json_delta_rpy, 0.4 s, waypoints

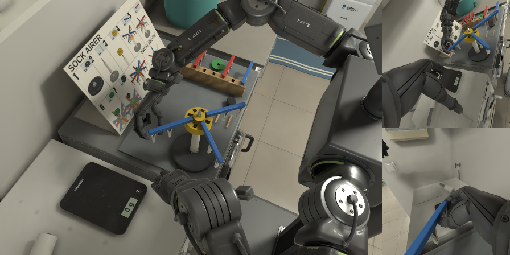R 507 121 206, -56 50 -66, 62 78 6, 26, tips 12 21 104, 20 59 105, 6 59 106, -8 34 53, -17 32 48. L 337 306 343, -6 5 -100, -82 57 8, 81, tips 13 10 103, 18 -89 104, 3 -90 105, -11 -90 102, -24 -88 86. Base. Camera 264 512 939, 18 -52 -83, -91 -42 7

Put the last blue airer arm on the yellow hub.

{"right": {"position": {"x": 24.3, "y": -65.7, "z": -1.8}, "rotation": {"roll": 0.1, "pitch": -2.3, "yaw": -4.8}, "grip": 0.33, "thumb": {"thumb_x": 0.3, "thumb_y": 0.0, "thumb_z": 0.0}, "index": {"index_x": 0.0, "index_y": 0.8, "index_z": 0.0}, "middle": {"middle_x": 0.0, "middle_y": 0.1, "middle_z": 0.0}, "ring": {"ring_x": 0.0, "ring_y": -0.1, "ring_z": 1.5}, "little": {"little_x": -0.1, "little_y": 0.4, "little_z": 1.3}}, "left": {"position": {"x": 0.0, "y": 0.3, "z": -0.1}, "thumb": {"thumb_x": 0.0, "thumb_y": -0.1, "thumb_z": 0.0}, "index": {"index_x": 0.0, "index_y": 0.1, "index_z": 0.0}}, "base": {"forward": -0.1, "left": 0.0, "turn_left": 0.0}}
